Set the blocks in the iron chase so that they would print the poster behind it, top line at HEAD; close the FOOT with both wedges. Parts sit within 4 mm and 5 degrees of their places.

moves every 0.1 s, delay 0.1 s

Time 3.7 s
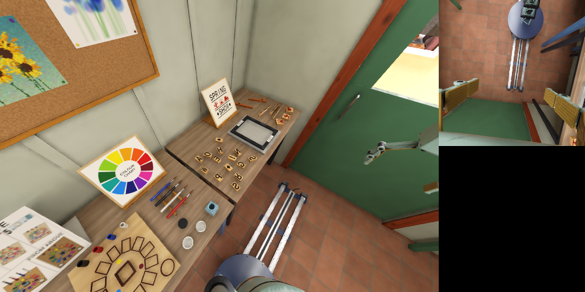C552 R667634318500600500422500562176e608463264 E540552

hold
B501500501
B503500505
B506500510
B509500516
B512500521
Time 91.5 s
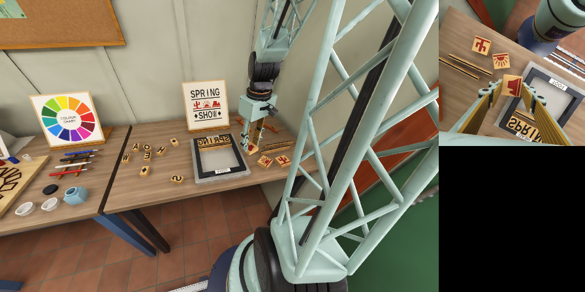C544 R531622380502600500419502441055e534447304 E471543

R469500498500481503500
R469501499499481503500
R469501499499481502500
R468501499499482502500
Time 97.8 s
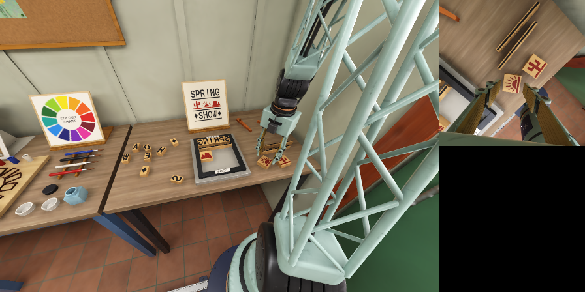C544 R554634373499600500576501435068e544449311 E471543

hold
hold
hold
R500504500
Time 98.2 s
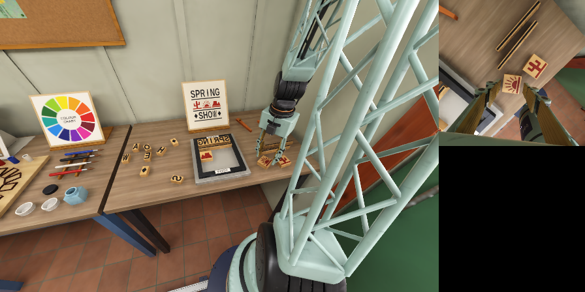C544 R553635373500600500576500435068e544450312 E471543

R500508501
R500510501
R500510500
R500508500
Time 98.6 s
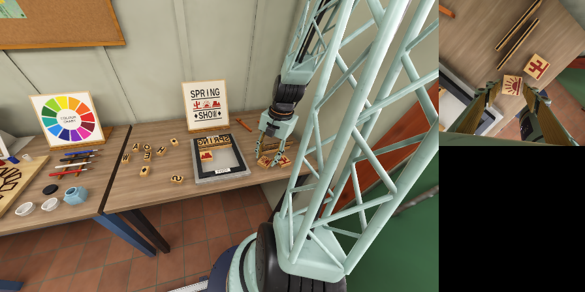C544 R553638373500600500576500435068e545451315 E471543

R501505501
hold
hold
hold
R500500500500500500479
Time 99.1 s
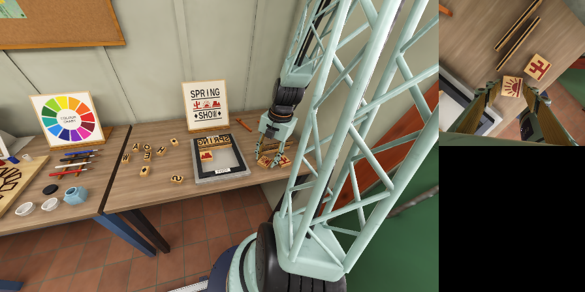C544 R554640373500600500576500435068e545451318 E471543

hold
hold
hold
hold
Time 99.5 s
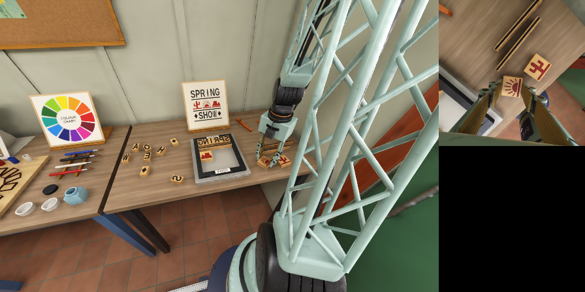C544 R554640373500600500576500435055e545451318 E471543

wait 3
R500491500
R498480500500501500500
R493468500500504500500
R485464502500507500500
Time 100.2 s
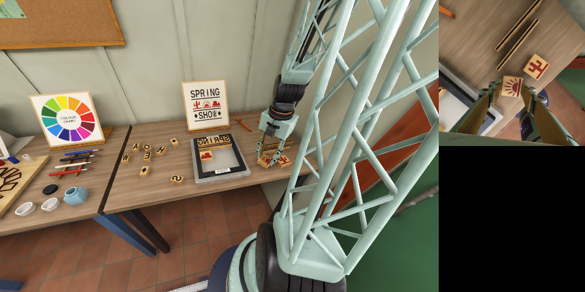C544 R553636373500600500575500434055e544450313 E471543

R473469504499509500500
R462480507499510501500
R456491507499511502500
R454497507500511502500
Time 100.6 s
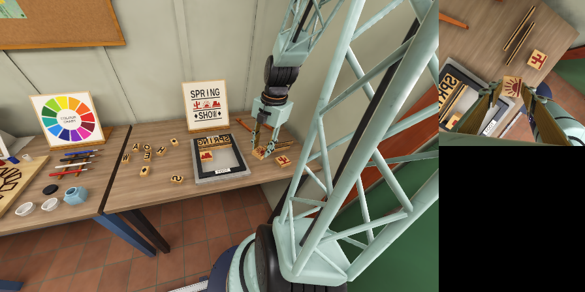C544 R543623374502600500566499425055e538446300 E471543

R453500507500511503500
R453500506500511504500
R453500506500511504500
R453501507500511503500
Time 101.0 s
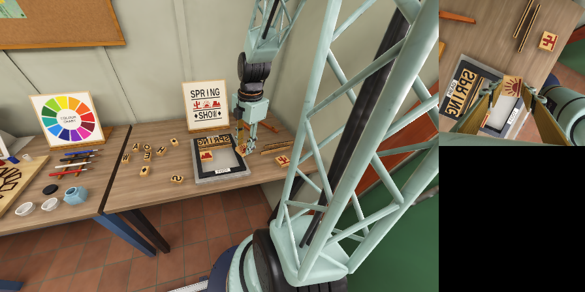C544 R520622377503600500550499413055e530447303 E471543

R454501507500511503500
R456502506500511503500
R463504505500511503500
R471507504500511503500
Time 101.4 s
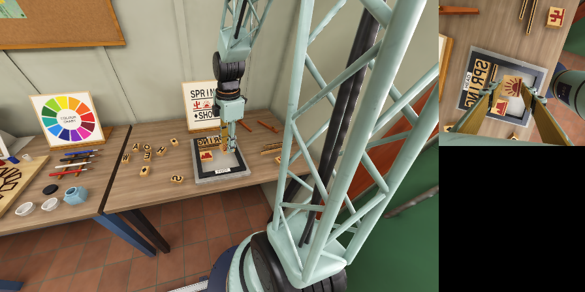C544 R503622380503600500536499407055e524448306 E471543

R483509503500508503500
R492511502500506503500
R498510500
R499507500
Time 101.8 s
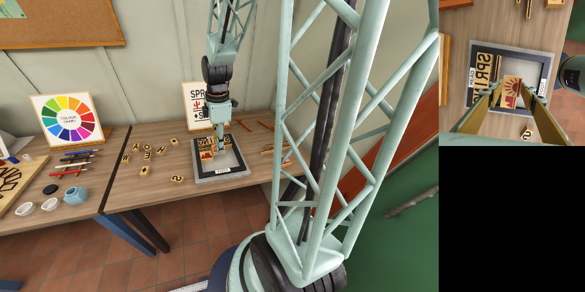C544 R494626381501600499524499403055e520450311 E471543

R500504500
hold
hold
hold
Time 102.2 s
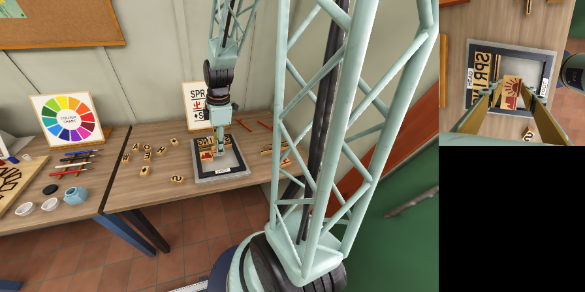C544 R494628381500600500523500403055e520451313 E471543

R500504500
R500508500
R500511500
R500512499
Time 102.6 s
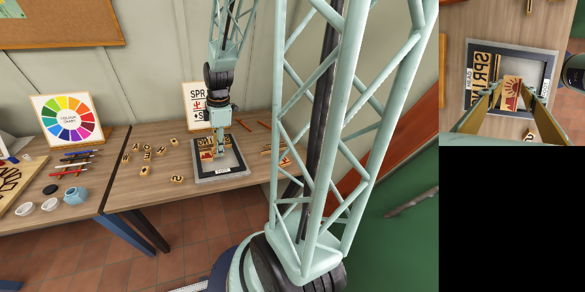C544 R494630381500600499523499403055e519451314 E471543

R499511500
R499508500
R499504500
R499502500
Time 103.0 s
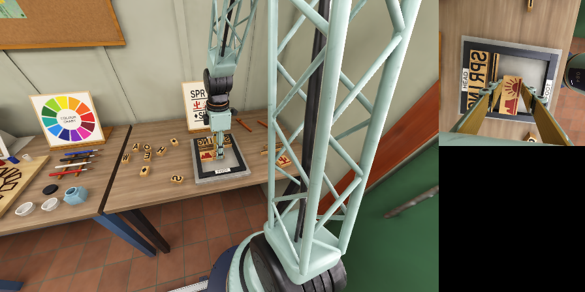C544 R494634381500600499523499403055e518453318 E471543

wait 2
R500500500
hold
R500500500500500500513
hold
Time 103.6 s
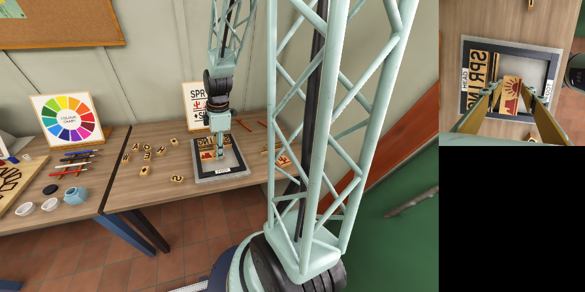C544 R494635381500600500523500403055e517453319 E471543

hold
hold
R500499500
R500494500
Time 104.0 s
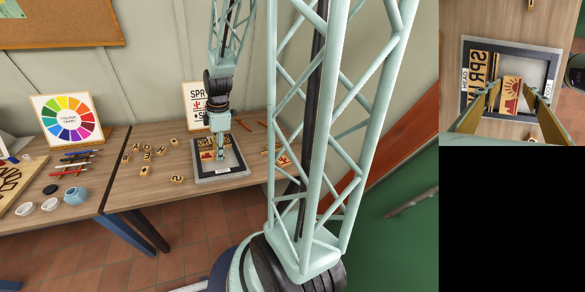C544 R494635381500600500523500403068e517453319 E471543

R502488500
R513486499
R526488498500499500500
R540494496500498500500
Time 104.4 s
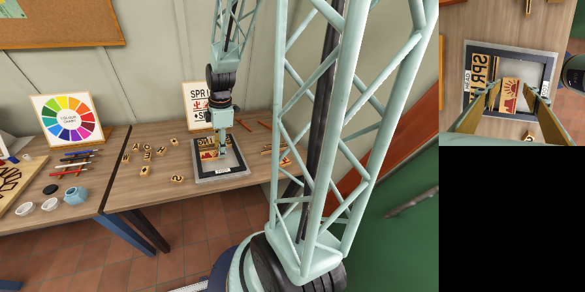C544 R498630381500600500524500403068e520451314 E471543

R549498495500498499500
R554501495500498499500
R555500495500497498500
R555500494
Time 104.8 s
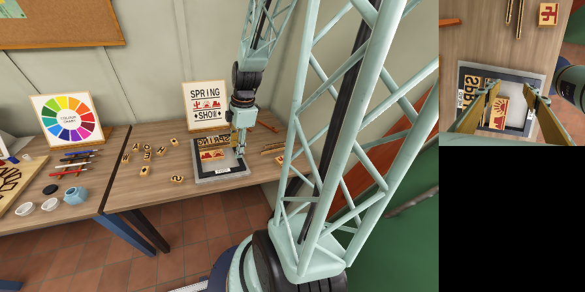C544 R519629379497600500527501404068e530449310 E471543

R555500494500498497500
R555501494500498497500
R555501494499498496500
R554501494499497496500
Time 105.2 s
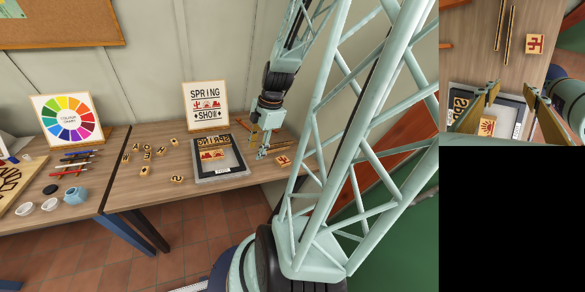C544 R543629377496600501530502405068e539448308 E471543

R554500495499497496500
R551500495499498496500
R546502495499498496500
R537504496499498496500
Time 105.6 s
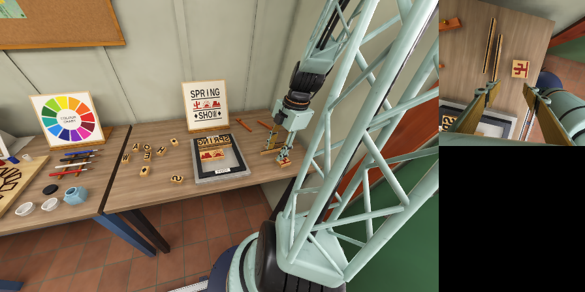C544 R568629375496600500535502406068e550449308 E471543

R528507497499498496500
R516510498499498496500
R508511499
R502510499
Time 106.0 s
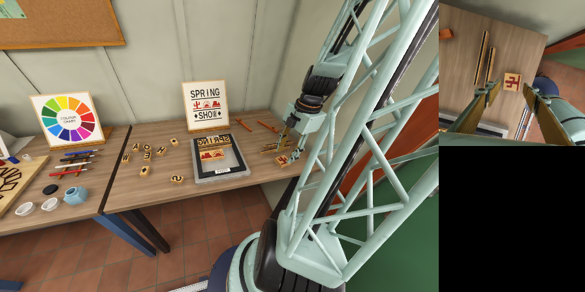C544 R576632374498600500537501407068e554450311 E471543

R500508500
hold
hold
hold
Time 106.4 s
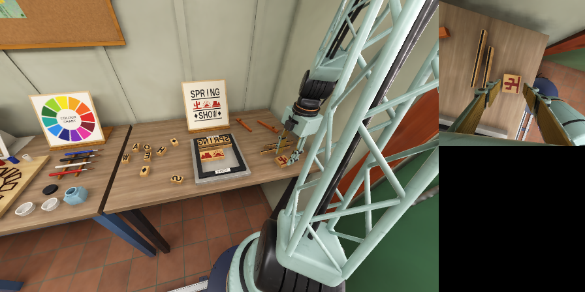C544 R576635374500600499537499407068e555451314 E471543

R501504501501499500500
R501508502
R500511501500499500500
R499510500
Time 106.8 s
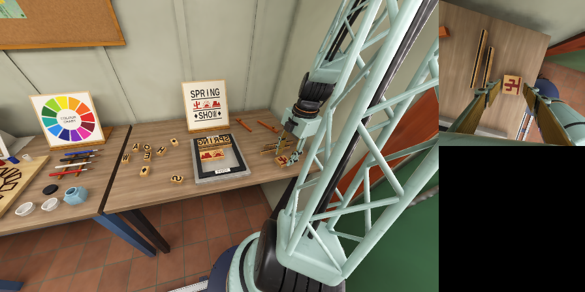C544 R576637375500600500538500407068e555452316 E471543

R500508500
R500505500
hold
hold
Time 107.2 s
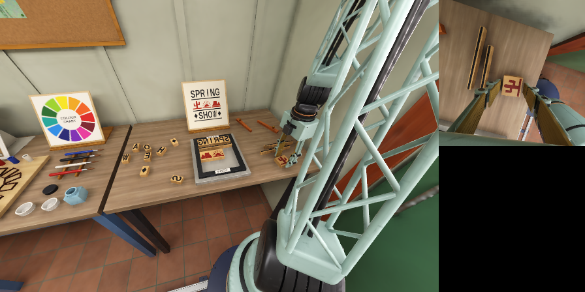C544 R576640375500600500538500408068e556453319 E471543

hold
R500500500500500500479
hold
hold
hold
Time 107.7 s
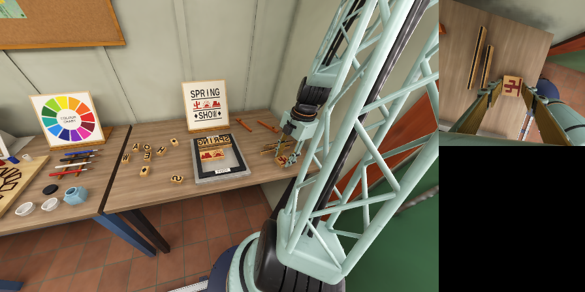C544 R576640375500600500538500408055e556453319 E471543

hold
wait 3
R500491500
R499480500
R493468501500501500500
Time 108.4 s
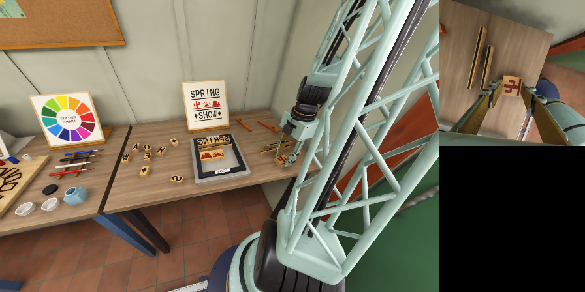C544 R576639375500600500538500408055e556452318 E471543

R484463503500502500500
R468468505499502500500
R454480507499502501500
R447492509499503502500
